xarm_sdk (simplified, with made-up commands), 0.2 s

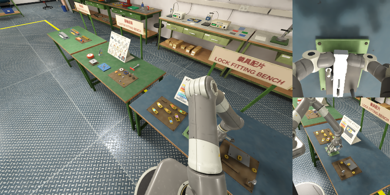R 494 -75 52, -11 7 -99, -97 22 13, 18, tips 0 -22 157, 30 95 176, 0 19 159, -30 95 176. Base. Camera 7 196 902, 55 33 -77, 51 -86 0
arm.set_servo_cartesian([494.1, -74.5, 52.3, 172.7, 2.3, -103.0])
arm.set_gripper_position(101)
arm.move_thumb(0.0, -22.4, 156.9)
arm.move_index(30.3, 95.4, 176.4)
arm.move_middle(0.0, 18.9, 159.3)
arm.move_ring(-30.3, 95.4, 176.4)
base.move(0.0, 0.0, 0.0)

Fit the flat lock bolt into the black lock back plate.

arm.set_servo_cartesian([495.7, -74.8, 51.2, 173.4, 2.2, -102.0])
arm.set_gripper_position(18)
arm.move_thumb(0.0, -6.2, 147.8)
arm.move_index(30.3, 95.0, 176.6)
arm.move_middle(0.0, -7.1, 143.6)
arm.move_ring(-30.3, 95.0, 176.6)
base.move(-0.2, 0.0, 0.0)
